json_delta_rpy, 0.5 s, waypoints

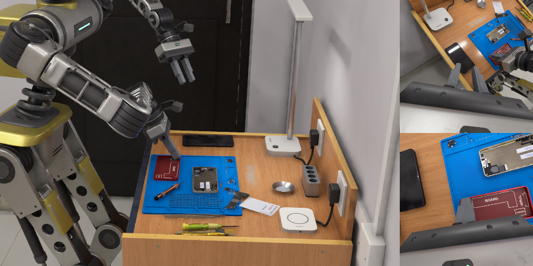R 339 99 22, 49 11 -86, 22 -98 0, 0. L 319 294 191, 50 -35 -79, -57 -82 0, 28. Base. Camera 797 -1607 825, -20 90 -38, 97 23 3

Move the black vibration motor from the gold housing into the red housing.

{"right": {"position": {"x": -7.8, "y": -1.9, "z": 10.0}, "rotation": {"roll": 0.2, "pitch": 0.1, "yaw": -0.1}}, "left": {"position": {"x": -0.5, "y": 0.2, "z": -0.4}}}
